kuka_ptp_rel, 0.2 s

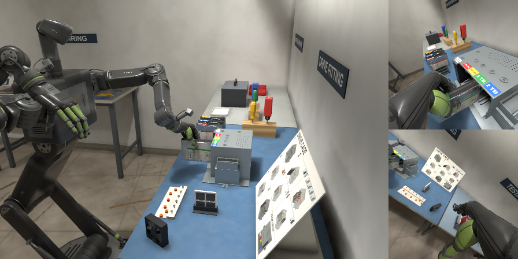R joints 58 102 -15 128 103 -88 35, 310 -368 379, 0 0 -100, 100 0 0, 96, tips 15 -12 123, 21 106 124, 4 106 125, -13 107 122, -28 104 102. L joints 97 13 -116 87 -117 97 -13, 572 128 134, 43 2 -90, -11 -99 -7, 14, tips 16 -32 124, 22 -61 126, 4 -60 125, -12 -58 122, -28 -57 109. Torso joints 421. Base. Camera 828 -1040 676, -21 91 -37, 98 21 -3

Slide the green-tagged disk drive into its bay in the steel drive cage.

R: PTP_REL {A1 0.07, A2 0.07, A3 -0.07, A4 0.01, A5 0.05, A6 0.04, A7 -0.02}
L: PTP_REL {A1 -0.05, A2 -0.14, A3 0.02, A4 -0.23, A5 0.00, A6 -0.03, A7 -0.08}
L: GRIP(0.0)
